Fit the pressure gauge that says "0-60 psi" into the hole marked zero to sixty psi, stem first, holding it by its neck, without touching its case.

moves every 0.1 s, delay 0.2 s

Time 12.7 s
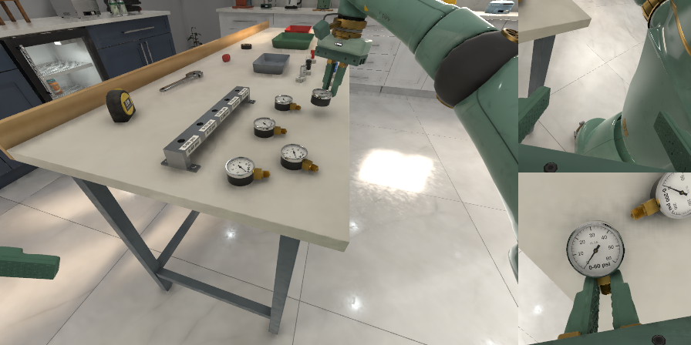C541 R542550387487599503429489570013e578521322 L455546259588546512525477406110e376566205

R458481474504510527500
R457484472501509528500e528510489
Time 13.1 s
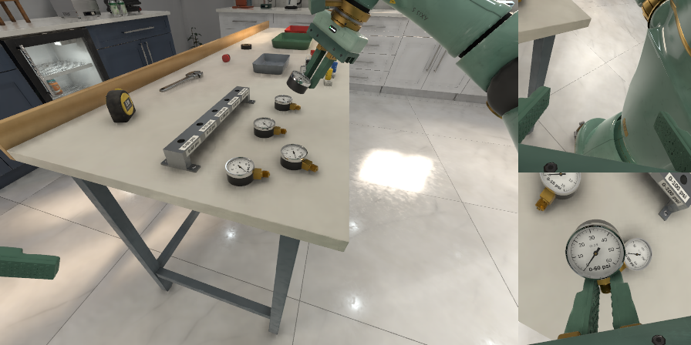C541 R523541376455587517452460578013e593525317 L455546259588546512525477406110e376565205

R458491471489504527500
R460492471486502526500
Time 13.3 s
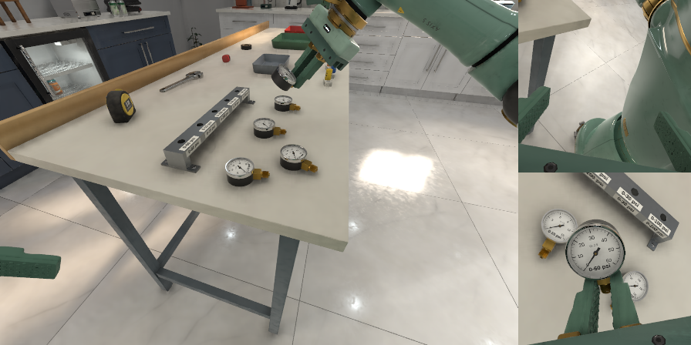C541 R514538370439577518465454582013e596528316 L455546259588546512525477406110e376566205

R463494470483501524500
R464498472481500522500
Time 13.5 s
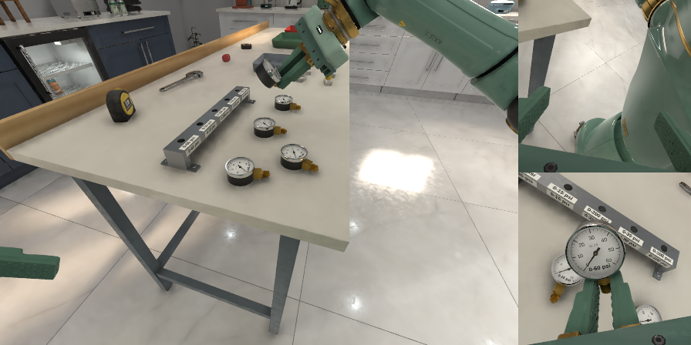C541 R505537364425565513476456587013e598531315 L455546259588546512525477406110e376566205

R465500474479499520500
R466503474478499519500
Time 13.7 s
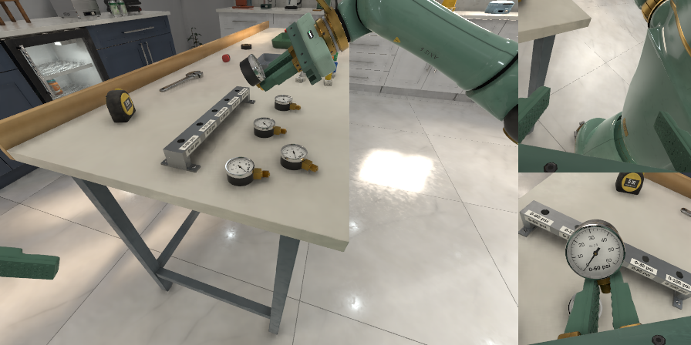C541 R496536357415553506484464592013e598534316 L455546259588546512525477406110e376566205

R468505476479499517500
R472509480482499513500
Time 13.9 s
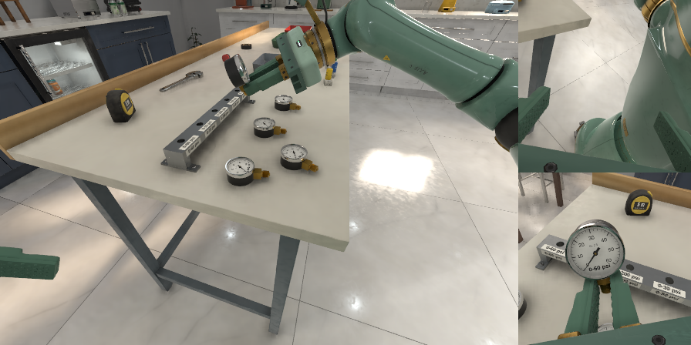C541 R489536352409540497487478597013e597538317 L455546259588546512525477406110e376566205

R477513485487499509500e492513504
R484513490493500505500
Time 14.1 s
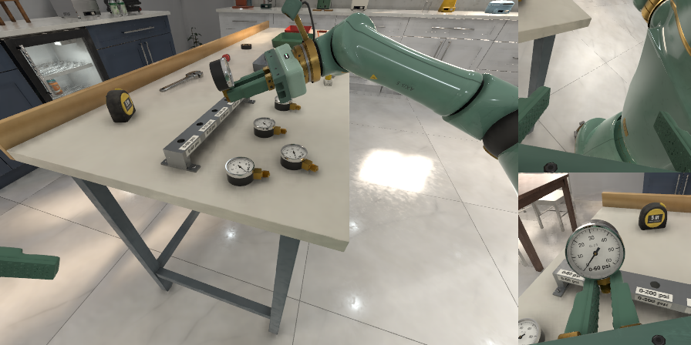C541 R482538347405529491488491599013e595542318 L455546259588546512525477406110e376566205

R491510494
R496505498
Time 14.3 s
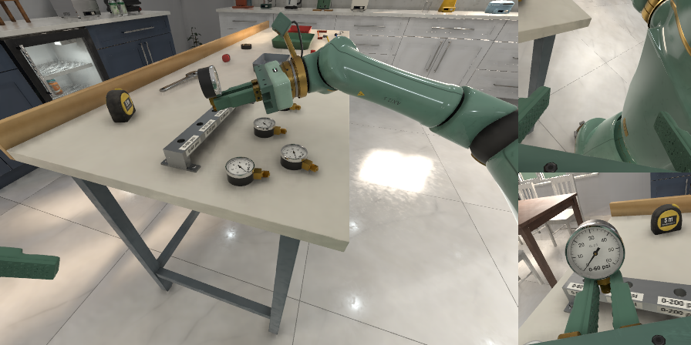C541 R477541344403522489488499599013e593544319 L455546259588546512525477406110e376566205

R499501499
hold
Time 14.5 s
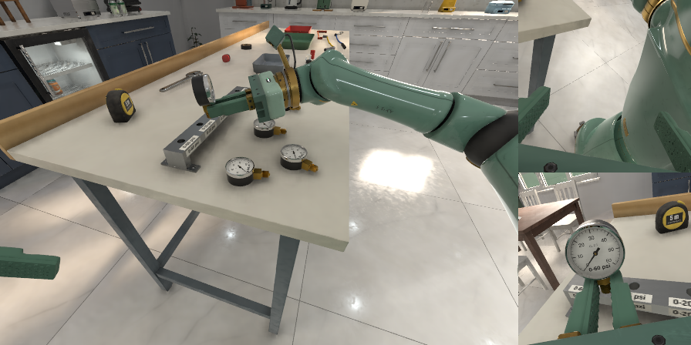C541 R475544343403522489488500599013e593545319 L455546259588546512525477406110e376566205

hold
R506500501505499497500
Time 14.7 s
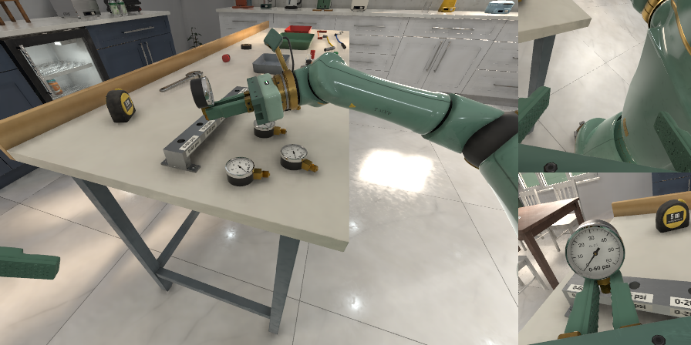C541 R475544343403522489488500599013e593545319 L455546259588546512525477406110e376566205

R511500502511499493500
R513500503516498489500
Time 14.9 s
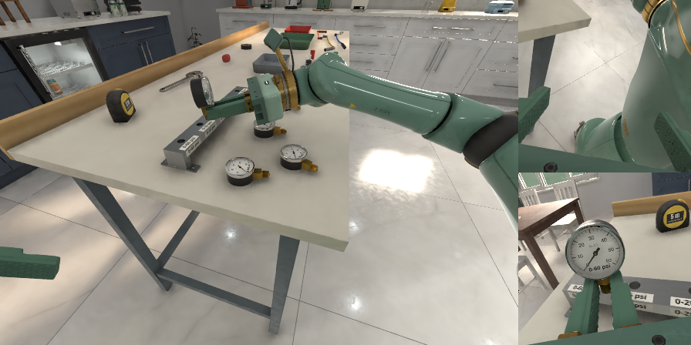C541 R476544344404524489488497599013e593544319 L455546259588546512525477406110e376566205

R513501503520497485500
R513501504522495482500
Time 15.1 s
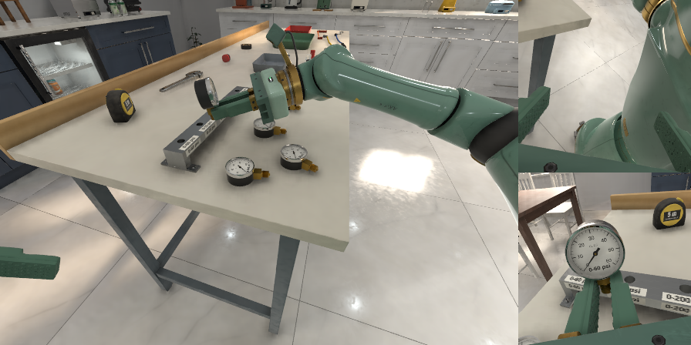C541 R480544345407536492485483597013e594541318 L455546259588546512525477406110e376566205

R512501504522494480500
R510502504521494478500
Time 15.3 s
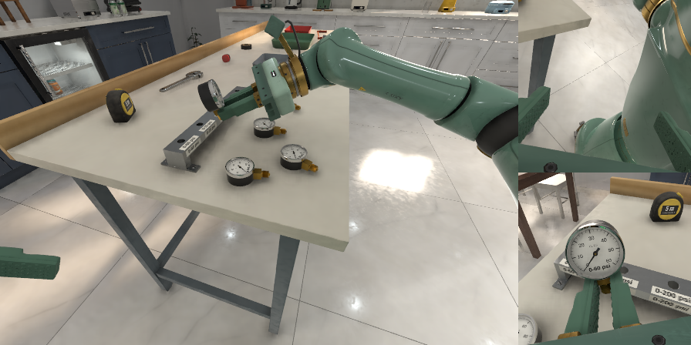C541 R482545346414550495477469592013e594537318 L455546259588546512525477406110e376566205

R509502503519493478500
R508502502517491477500
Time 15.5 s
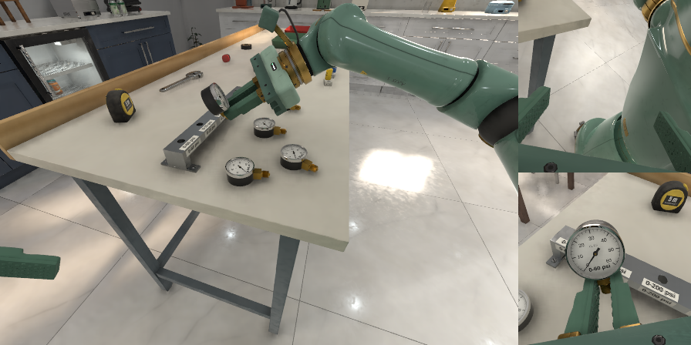C541 R484545346421561499470462587013e591532319 L455546259588546512525477406110e376566205

R506503502514490476500
R505504501512488474500
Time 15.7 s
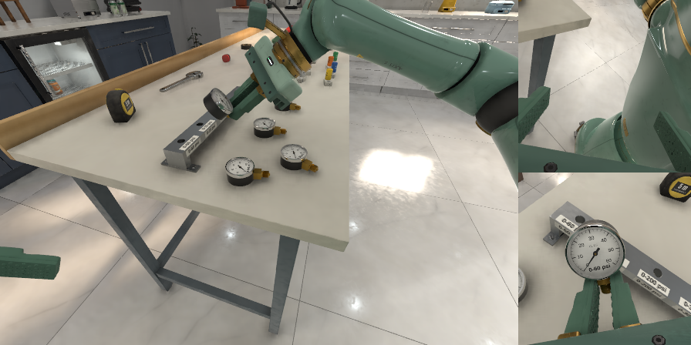C541 R486546347432573503457457579013e587528320 L455546259588546512525477406110e376566205

R504504501510487474500
R503506501507486474500
